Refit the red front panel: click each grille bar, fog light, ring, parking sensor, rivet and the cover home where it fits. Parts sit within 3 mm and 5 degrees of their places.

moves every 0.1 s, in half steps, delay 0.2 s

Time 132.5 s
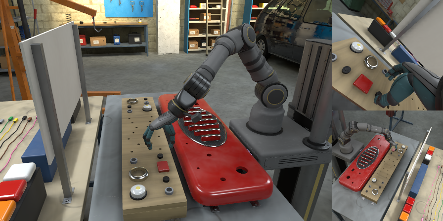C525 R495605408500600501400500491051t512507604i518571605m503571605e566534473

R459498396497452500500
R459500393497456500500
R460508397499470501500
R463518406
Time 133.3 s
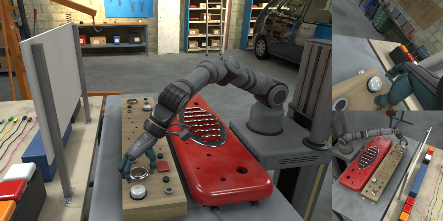C525 R483608374500600500412500453051t512507604i518571605m503571605e552561451

hold
R499500501
hold
hold
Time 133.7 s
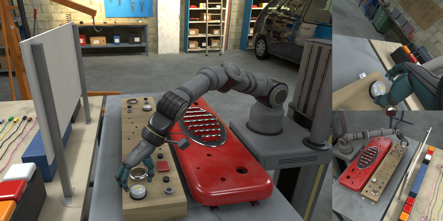C525 R482610373500600500412500453051t512507604i518571605m503571605e552562450

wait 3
R500498503
hold
hold
R501510504
R501522504
R501530504
R500530503
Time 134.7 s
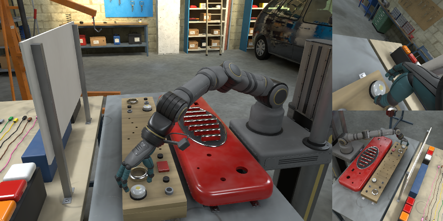C525 R482611373499600500412499453051t512507604i518571605m503571605e552562451

R501520501
hold
hold
Rt500503500i500497500m500497500
